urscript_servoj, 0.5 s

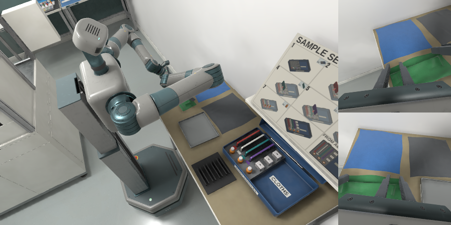R joints 88 -4 -121 116 48 -87 136, 488 75 54, 54 -4 -84, -7 -100 0, 33. L joints 68 63 -111 140 11 -65 86, 485 258 54, 60 -15 -78, -23 -97 1, 33. Torso joints 749. Base. Camera 135 -803 1078, 12 63 -77, 90 -40 -18
servoj([1.5273, -0.0783, -2.1095, 2.0320, 0.8383, -1.5137, 2.3731]) # right
rq_move(189) # right
servoj([1.1909, 1.1073, -1.9323, 2.4479, 0.1947, -1.1366, 1.5003]) # left
rq_move(189) # left
set_torso([0.749])
set_base([0.000, 0.000, 0.0000])

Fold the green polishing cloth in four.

servoj([1.4087, -0.1672, -2.1724, 2.0767, 0.6983, -1.7338, 2.5217]) # right
servoj([0.9985, 1.1574, -1.9933, 2.4810, -0.2450, -1.1351, 1.6143]) # left
